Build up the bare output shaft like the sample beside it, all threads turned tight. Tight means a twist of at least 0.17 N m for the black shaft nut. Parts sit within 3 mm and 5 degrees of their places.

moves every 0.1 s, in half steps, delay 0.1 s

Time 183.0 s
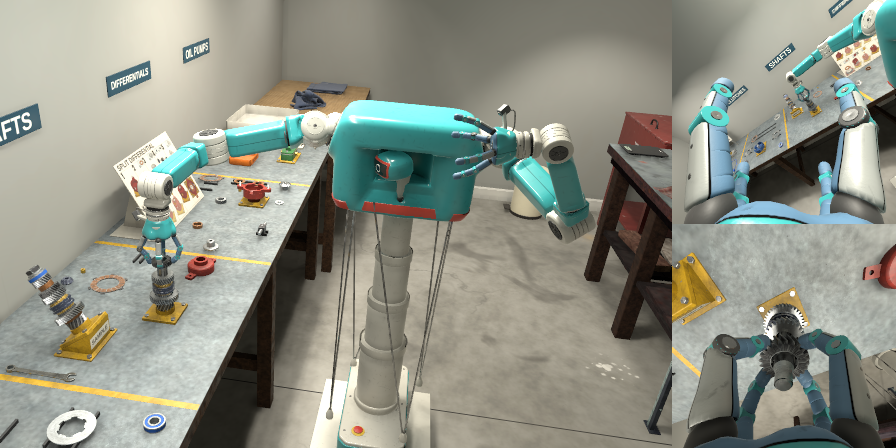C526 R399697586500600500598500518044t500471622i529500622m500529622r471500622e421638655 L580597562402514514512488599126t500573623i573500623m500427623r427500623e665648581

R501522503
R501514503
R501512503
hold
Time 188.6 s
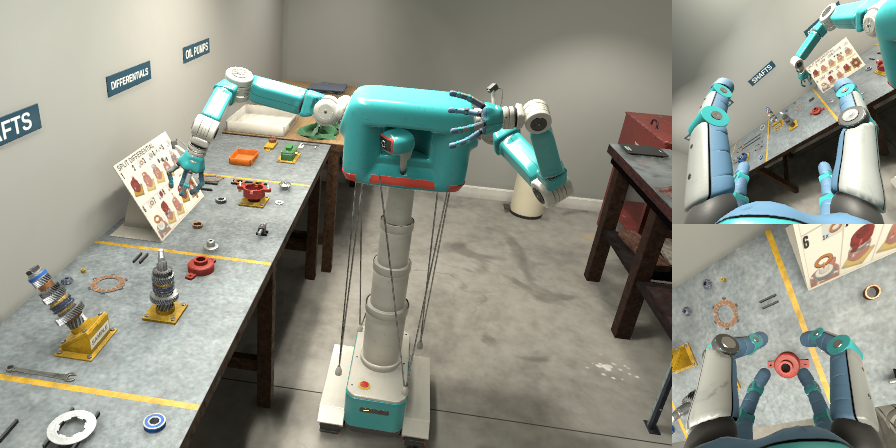C526 R395678672463593500590536523051t500468623i532500623m500532623r468500623e429608741 L589597625402514514512488599126t500573623i573500623m500427623r427500623e674648644

B449501500
B456501500
B464501500
B474501501
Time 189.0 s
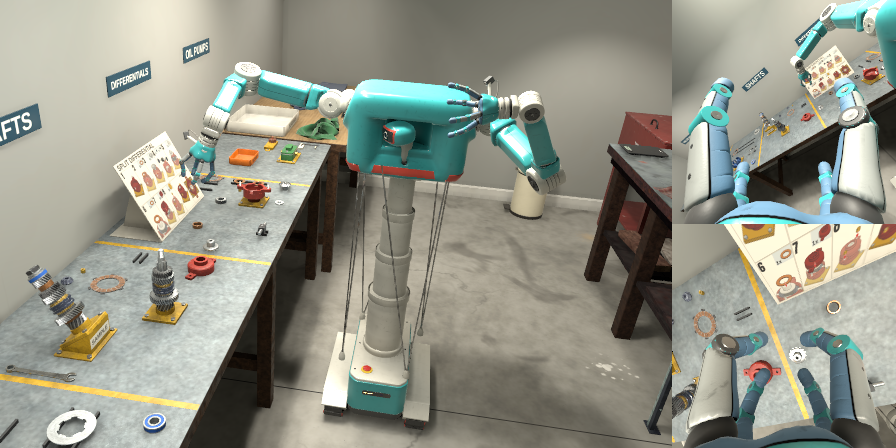C526 R398678694463593500590536523051t500468623i532500623m500532623r468500623e433608764 L592597646402514514513488599126t500573623i573500623m500427623r427500623e678648666

B484501501
hold
hold
hold
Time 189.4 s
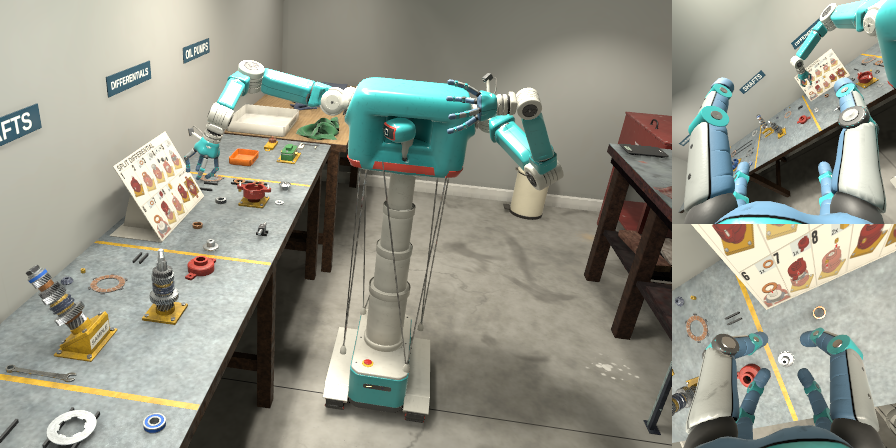C526 R399678704463593500590536523051t500468623i532500623m500532623r468500623e434608772 L593597656402514514513488599126t500573623i573500623m500427623r427500623e679648674

hold
hold
hold
hold
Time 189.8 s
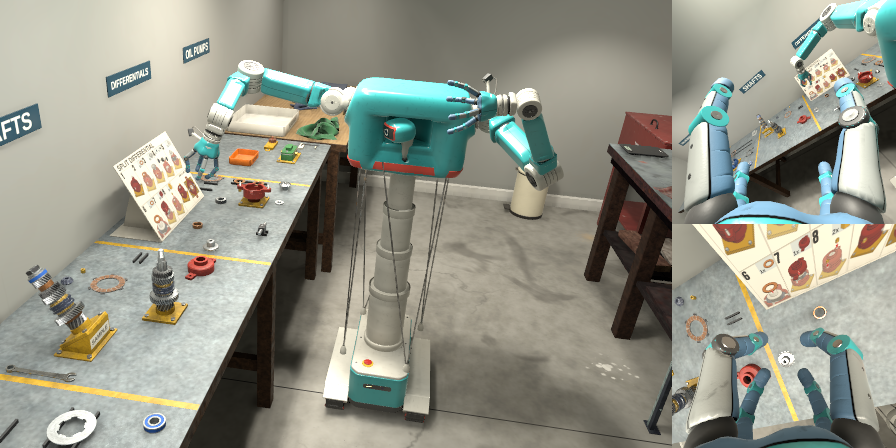C526 R399678704463593500590536523051t500468623i532500623m500532623r468500623e434608772 L593597655402514514513488598126t500573623i573500623m500427623r427500623e679648674

R502526512 B500500500
R505556526
R506578537
R506588539
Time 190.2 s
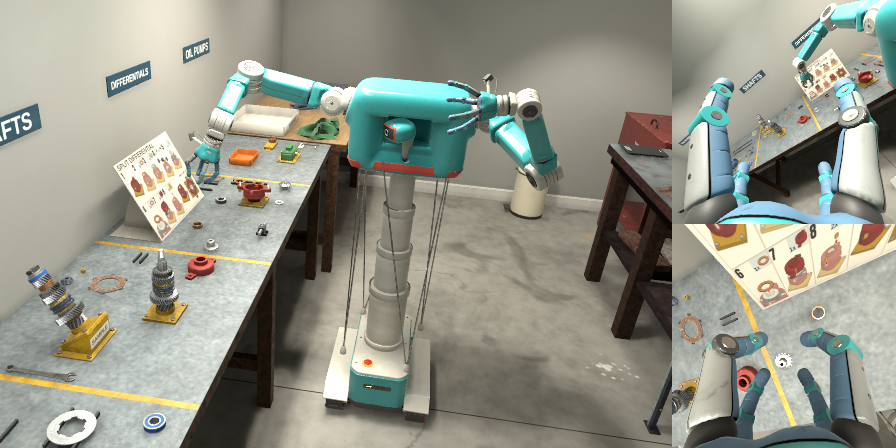C526 R400684706463593500590536523051t500468623i532500623m500532623r468500623e434609772 L593597655402514514513488598126t500573623i573500623m500427623r427500623e679648674

R508592538500498500500
R507592540
R507592542
R507588540
